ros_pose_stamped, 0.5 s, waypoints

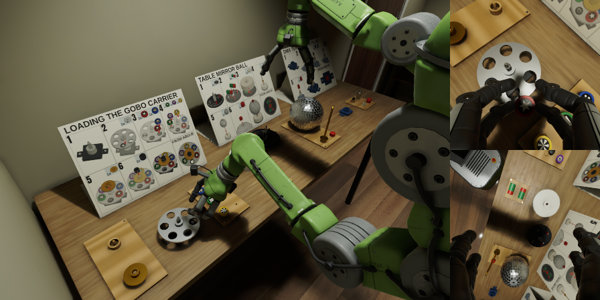R 648 38 369, 0 2 -100, 70 71 1, 126, tips 18 -74 147, 18 74 147, -18 74 147, -18 -74 147. L 466 398 80, 19 50 -85, 94 -35 1, 25, tips 18 21 147, 18 -21 146, -18 -22 147, -18 22 147. Base. Camera -61 517 699, 74 -29 -61, -35 -94 2
right_pose: {position: {x: 0.6480, y: 0.0377, z: 0.3690}, orientation: {x: -0.378, y: -0.926, z: -0.008, w: 0.003}}
right_gripper: {position: 0.1261}
right_thumb: {thumb_x: 0.0184, thumb_y: -0.0738, thumb_z: 0.1467}
right_index: {index_x: 0.0184, index_y: 0.0737, index_z: 0.1467}
right_middle: {middle_x: -0.0184, middle_y: 0.0737, middle_z: 0.1467}
right_ring: {ring_x: -0.0184, ring_y: -0.0736, ring_z: 0.1467}
left_pose: {position: {x: 0.4660, y: 0.3976, z: 0.0799}, orientation: {x: -0.788, y: -0.550, z: -0.229, w: 0.155}}
left_gripper: {position: 0.0254}
left_thumb: {thumb_x: 0.0184, thumb_y: 0.0209, thumb_z: 0.1466}
left_index: {index_x: 0.0184, index_y: -0.0206, index_z: 0.1464}
left_middle: {middle_x: -0.0184, middle_y: -0.0217, middle_z: 0.1474}
left_ring: {ring_x: -0.0184, ring_y: 0.0225, ring_z: 0.1470}
base: {forward: 0.0000, left: 0.0000, turn_left: 0.000}

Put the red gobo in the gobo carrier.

right_pose: {position: {x: 0.6481, y: 0.0376, z: 0.3690}, orientation: {x: -0.378, y: -0.926, z: -0.008, w: 0.003}}
left_pose: {position: {x: 0.4532, y: 0.4274, z: 0.0768}, orientation: {x: -0.766, y: -0.576, z: -0.228, w: 0.169}}
left_gripper: {position: 0.0257}
left_thumb: {thumb_x: 0.0184, thumb_y: 0.0210, thumb_z: 0.1467}
left_index: {index_x: 0.0184, index_y: -0.0215, index_z: 0.1466}
left_middle: {middle_x: -0.0184, middle_y: -0.0192, middle_z: 0.1464}
left_ring: {ring_x: -0.0184, ring_y: 0.0185, ring_z: 0.1460}
